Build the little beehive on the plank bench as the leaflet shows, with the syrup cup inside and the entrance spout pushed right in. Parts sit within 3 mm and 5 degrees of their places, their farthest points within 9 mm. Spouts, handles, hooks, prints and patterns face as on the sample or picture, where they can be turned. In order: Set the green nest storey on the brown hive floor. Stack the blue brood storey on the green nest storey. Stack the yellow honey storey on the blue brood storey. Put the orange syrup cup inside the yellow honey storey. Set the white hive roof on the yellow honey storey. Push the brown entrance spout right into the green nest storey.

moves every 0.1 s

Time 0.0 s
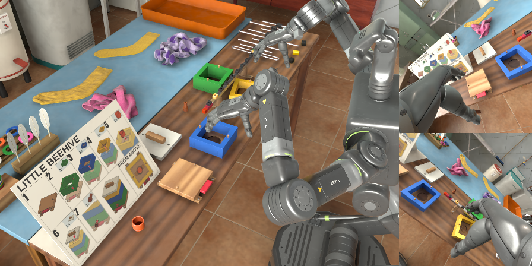C542 R565690561500600500407500537096t515488623i521606624m504606625r487607622l472604602e628664616 L523695474500600500593500464096t515512623i521394624m504394625r487393622l472396602e552680394

R501499500 L501499500
hold
Li501500500r500511501l500502501
Li502500500m501500500r500542494l502524507
Li502500500m502500500r502564467l506554496
Lr503552448l507562468
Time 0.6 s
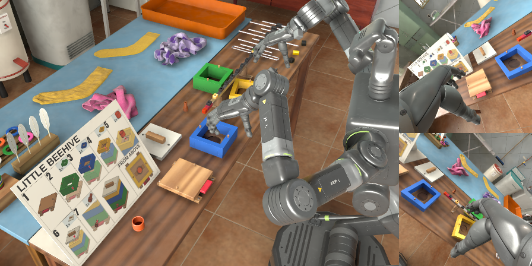C542 R565690560500600500407500537096t515488623i521606624m504606625r487607622l472604602e628664616 L523695474500600500593500464096t515512623i523395624m505394625r488436614l474422609e552680394

Lr502523455l504538454
Lr501503476l502512463
Ll500500484
Lr500500497l501500495
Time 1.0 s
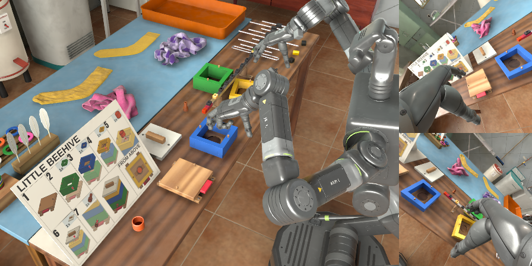C542 R565690560500600500407500537096t515488623i521606624m504606625r487607622l472604602e628664616 L523695474500600500593500464096t515512623i523394624m506394625r490460568l479461562e552680394

Lr500500498
Ri501500500r500489501l500498501
Ri502500500m501500500r500458494l502476507 Ll500500499
Rm502500500r502436467l506446496
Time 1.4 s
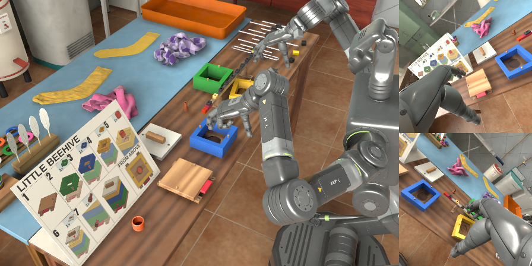C542 R565690560500600500407500537096t515488623i522605624m504606625r487578620l473590608e628664616 L523695474500600500593500464096t515512623i523394624m506394625r490460566l479461560e552680394

Rm502500500r503448447l507439468
Ri501500500r502476456l504462454
Rl502488463
Rl500500483
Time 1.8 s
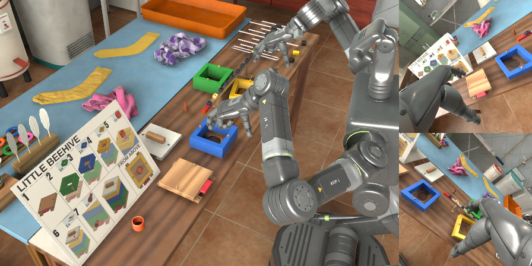C542 R565690560500600500407500537096t515488623i524605624m506606625r490540571l478539563e628664616 L523695474500600500593500464096t515512623i523394624m506394625r490460566l479461560e552680394

Rr500501495l501500494
Rr500501496 B501501504
B504505516
B508511532
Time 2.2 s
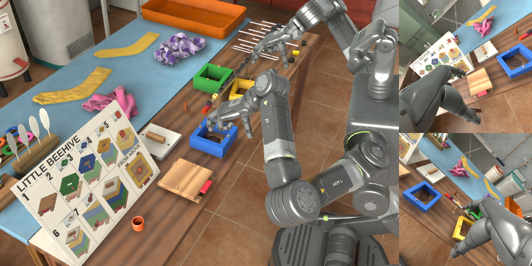C542 R562690558500600500406500534096t515488623i524605624m506606625r490540567l479539560e625664616 L523694470500600500594500466096t515512623i523394624m506394625r490460566l479461560e553680392

B512516548
B515520560
B517524568
B518525572
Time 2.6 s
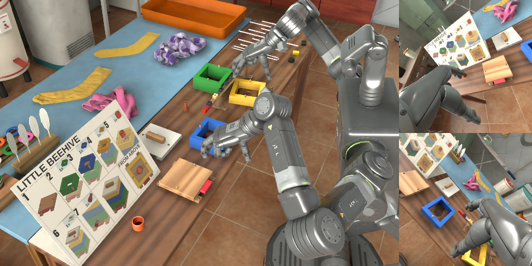C542 R542690535500600500401500517096t515488623i524605624m506606625r490540567l479539559e597664605 L519695442500600500599500483096t515512623i523394624m506394625r490460566l479461560e562681372

B518525574
B517524571
B515522563
B513518552
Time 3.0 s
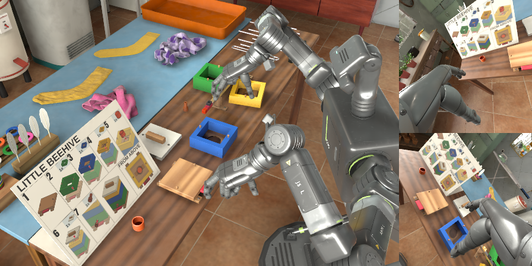C542 R526690506500600500400500497096t515488623i524605624m506606625r490540567l479539559e565664585 L521695410500600500600500503096t515512623i523394624m506394625r490460566l479461560e578680350

B510512538
B506507524
hold
hold
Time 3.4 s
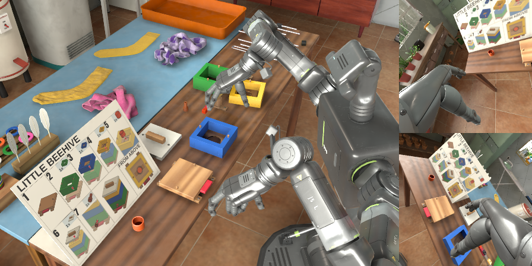C542 R522690498500600500400500492096t515488623i524605624m506606625r490540567l479539559e554664576 L523695401500600500600500509096t515512623i523394624m506394625r490460566l479461560e585680342

hold
hold
hold
hold
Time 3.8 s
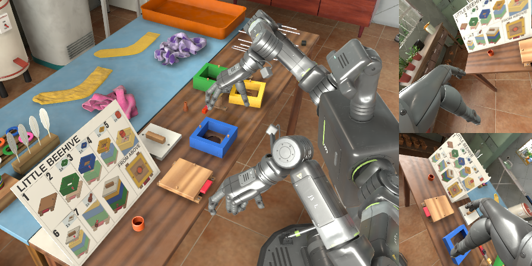C542 R522690498500600500400500492096t515488623i524605624m506606625r490540567l479539559e554664576 L523695401500600500600500509096t515512623i523394624m506394625r490460566l479461560e585680343

hold
hold
R500502509t500502500i500496501m500498500
R499507519500499500500t500507501i500490501m500493500
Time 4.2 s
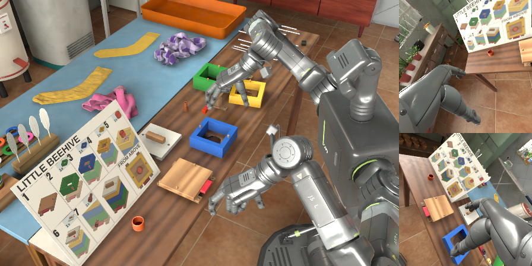C542 R522691500500600500400500491096t515489623i524603625m506605625r490540567l479539559e555664577 L523695401500600500600500509096t515512623i523394624m506394625r490460566l479461560e585680343

R497512534501495499500t500511501i500486501m500488500
R496516545501491498500t500514501i500488500m500488500
R494519553502488497500t500512500i500489500m500488500
R494521555502486496500t500511500i500489500m500488500 L501499501
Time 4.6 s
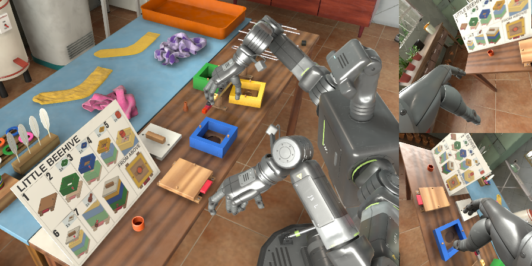C542 R520698518503600502402504479069t515505624i524587626m506590625r490540567l479539559e563676590 L523695402500600500600500509096t515512623i523394624m506394625r490460566l479461560e585680343

R494520555503485496500t500513500i500489500m500488500
R494521555503484496500t500513500i500489500m500488500
R494520555503484496500t500511500i500495500m500488500
R495521555503484496500t500508500i500495500m500495500
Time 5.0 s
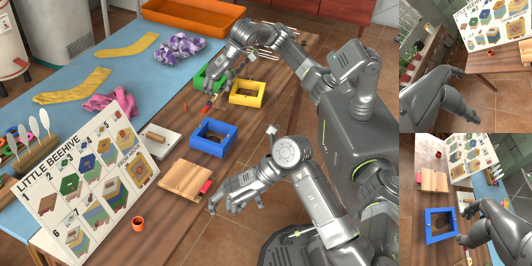C542 R517707540509599507410511459042t515519624i524576626m506575625r490540567l479539559e578688601 L523695402500600500600500509096t515512623i523394624m506394625r490460566l479461560e585681343

R495520555503484497500t500502500i500496500m500495500
R494521555503483497500t500502500
R494521555503483496500t500506499i500496499m500494499r500500498l500500499
R494521554503484496500t500501500i500499500m500499500r500500499l500501500
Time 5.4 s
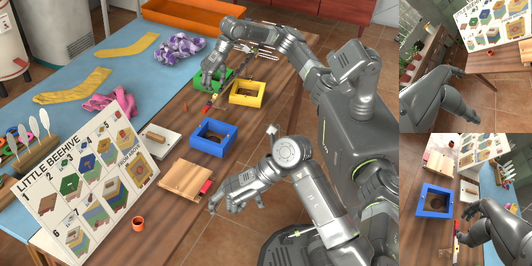C542 R515715562512599513422517440032t515523624i524571625m506570625r490540566l479539559e588694605 L523695402500600500600500509096t515512623i523394624m506394625r490460566l479461560e585681343

R494520554503484496500l500500501
R494520555503484497500l500500501
R495521555504483497500t500499500
R495521554504484497500e495499500
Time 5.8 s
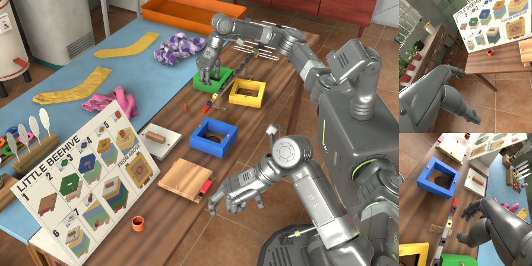C542 R512724585513597519438523425035t515522624i524571626m506571625r490540566l478539560e590696606 L523695402500600500600500509096t515512623i523394624m506394625r490460566l479461560e585681343

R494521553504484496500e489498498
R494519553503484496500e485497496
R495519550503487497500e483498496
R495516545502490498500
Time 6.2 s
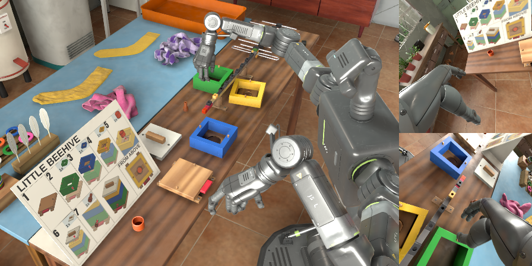C542 R509733606514596525454528416035t515522624i524571626m506571625r490540566l478539560e585695605 L523695402500600500600500509096t515512623i523394624m506394625r490460566l479461560e585680343

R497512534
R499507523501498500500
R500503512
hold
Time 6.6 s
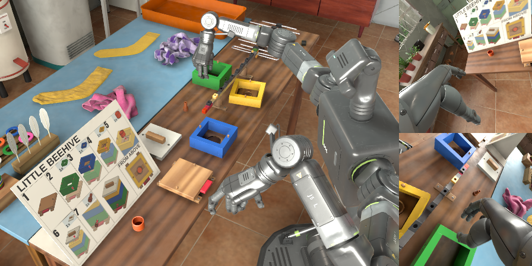C542 R508736614513596525457529414035t515522624i524571626m506571625r490540566l478539560e581695603 L523695402500600500600500509096t515512623i523394624m506394625r490460566l479461560e585681343

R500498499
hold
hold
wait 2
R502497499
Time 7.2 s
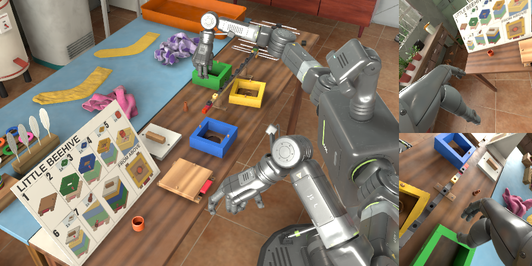C542 R508736614513596526457529414035t515522624i524571626m506571625r490540566l478539560e581695603 L523695402500600500600500509096t515512623i523394624m506394625r490460566l479461560e585681343

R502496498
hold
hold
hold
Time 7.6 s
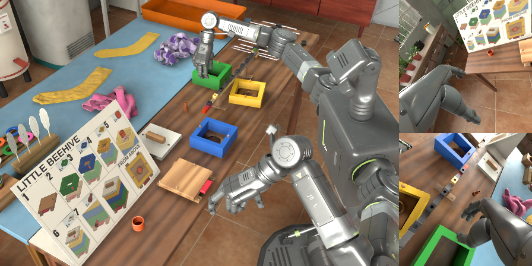C542 R508735614513596526457529414035t515522624i524571626m506571625r490540566l478539560e581695603 L523695402500600500600500509096t515512623i523394624m506394625r490460566l479461560e585681343

R500500507
R499501514
R498507521
R498513524
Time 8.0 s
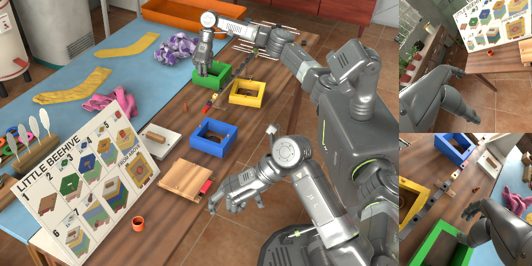C542 R508736619513596526457529414035t515522624i524571626m506572625r490540566l478539560e579695602 L523695402500600500600500509096t515512623i523394624m506394625r490460566l479461560e585681343

R499521519
R499524509t500503500i500496500m500497500
R500523502t500505500i500494500m500495500
R501519500i500494500m500495500
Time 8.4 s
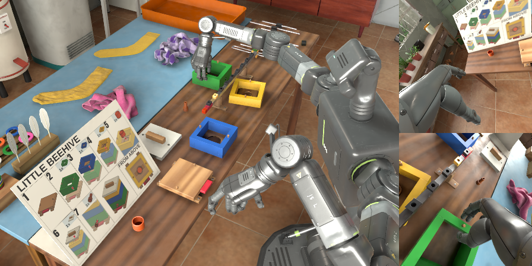C542 R507746624513596526457529414029t515524624i524568626m506569625r490540566l478539560e576697601 L523695402500600500600500509096t515512623i523394624m506394625r490460566l479461560e585681343

R501513499t500504500i500494500m500495500
R501508499t500504500i500494500m500495500
R501503499t500504500i500494500m500495500
Rt500504500i500499500m500495500
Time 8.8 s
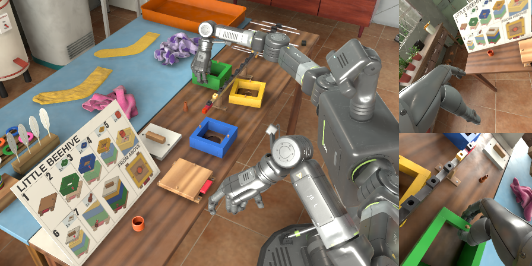C542 R507750624513596526457529414019t515528624i524562626m506563625r490540566l478539560e576698601 L523695402500600500600500509096t515512623i523394624m506394625r490460566l479461560e585681343

Rt500501500i500497499m500499500
Rt501512496i499492497m500495497r500500499l500500499
Rt502523492i498486495m500490495r500500497l501500497
Rt503531487i497483493m499486493
Rm499487494r500500497l501501497
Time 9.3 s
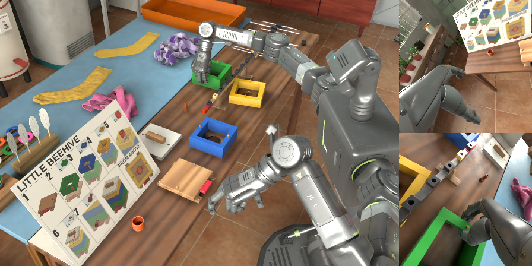C542 R507751624513596526457529414016t515530624i524561625m506561625r490540563l479539557e576698601 L523695402500600500600500509096t515512623i523394624m506394625r490460566l479461560e585681343

R501493499t503530488i497483494m499487494r500500497l501501497
R501485499
R500471496r500500497l500500498
R500457492501501500500
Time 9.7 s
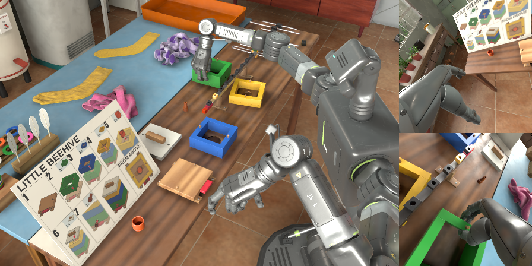C542 R507746624513596525457528414016t515530624i525560625m506561625r490540560l479540554e576697601 L523695402500600500600500509096t515512623i523394624m506394625r490460566l479461560e585681343

R498449483r500501497l500500498
R496449473e498484499
R494457462
R493468453r500501498l500501498
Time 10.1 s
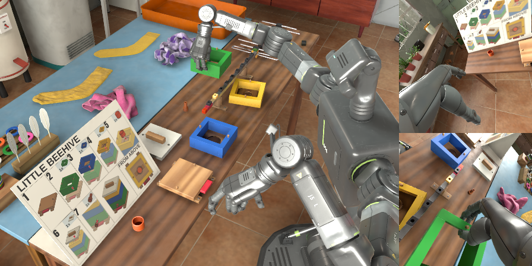C542 R505727615513596526456529415015t515530624i525560625m506561625r490541558l479540553e576692601 L523695402500600500600500509096t515512623i523394624m506394625r490460566l479461560e585681343

R492478447
R492486444
R492492443t505531487r499502499l500501500
R491497441
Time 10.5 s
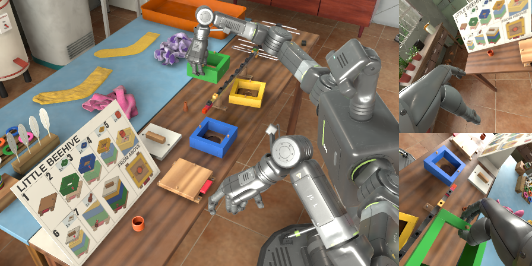C542 R502722593513596526456529415015t515530624i525560626m506561625r490542556l478541551e576691601 L523695402500600500600500509096t515512623i523394624m506394625r490460566l479461560e585681343

R491499442e490496495
R491500442500501500500
R492500442
R492500442
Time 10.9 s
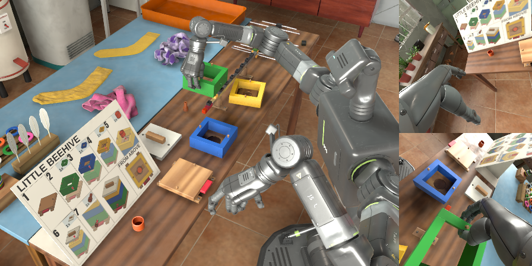C542 R498722571514596526455529415015t515530624i525560626m506561625r489543556l478542551e571690598 L523695402500600500600500509096t515512623i523394624m506394625r490460566l479461560e585681343

R491500442
R491499442e476494484
R491500442e475493482
R492500443e473493479
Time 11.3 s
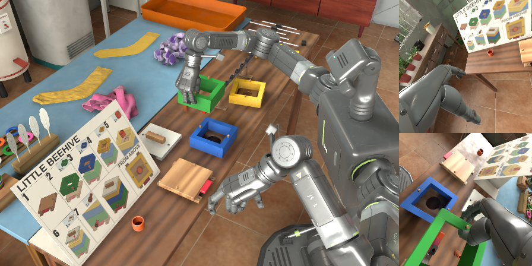C542 R494723547514596526455529415015t515530624i525560626m506561625r489543556l478542551e562688592 L523695402500600500600500509096t515512623i523394624m506394625r490460566l479461560e585680343

R492501443e473493477
R491499443
R491500444
R491500444500501500500
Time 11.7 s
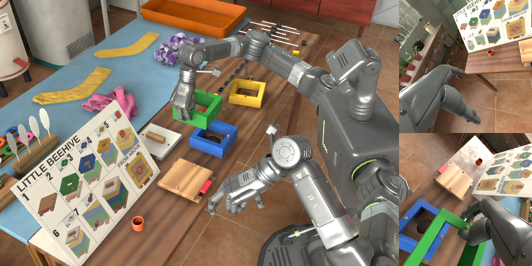C542 R491724525514596526456529415015t515530624i525560626m506561625r489543556l478542551e551686582 L523695402500600500600500509096t515512623i523394624m506394625r490460566l479461560e585680343

R491500443
R492500443e473493462
R492500443e475492460
R492500443e476494457
